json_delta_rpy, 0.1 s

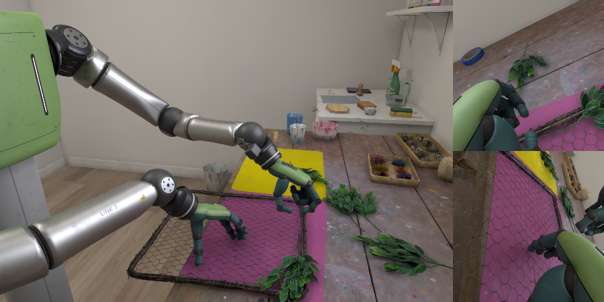R 513 90 819, 28 -9 -96, 45 89 5, 96, tips 15 -12 123, 21 101 125, 4 106 125, -13 107 122, -28 104 102. L 678 203 866, 14 -24 -96, -99 -13 -11, 11, tips 17 -29 106, 18 -65 108, 7 -44 74, -10 -40 66, -22 -39 60. Camera 731 -453 1293, -31 87 -37, 95 32 -2

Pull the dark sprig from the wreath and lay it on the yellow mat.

{"right": {"grip": 0.90}, "left": {"position": {"x": -0.9, "y": -16.7, "z": -9.1}}}
